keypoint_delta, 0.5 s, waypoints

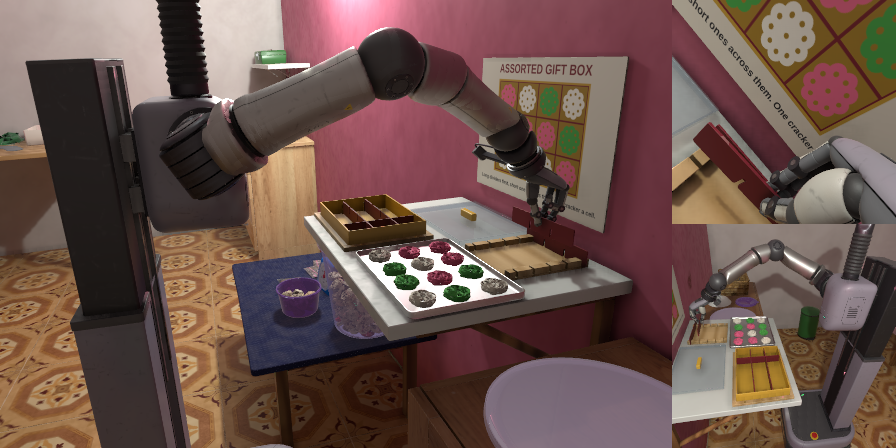R 373 308 885, 0 100 0, 96 0 27, 0, tips 12 33 105, 20 44 106, 5 44 105, -8 35 50. Base. Camera 382, -1 32 95, 100 4 0

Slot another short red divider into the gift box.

R384493576504499492492499511t500507498i499496498m500496498r500500500 B500500500
